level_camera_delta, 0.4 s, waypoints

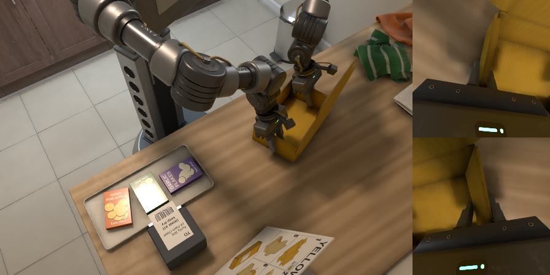R 182 939 590, 28 94 -21, -61 0 -79, 36. L 319 945 764, 29 93 -21, -60 1 -80, 9. Base. Camera 1825, -4 83 55, 100 5 0

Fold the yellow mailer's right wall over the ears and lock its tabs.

R501502495499500500494 L501508500499500499498 B500500500
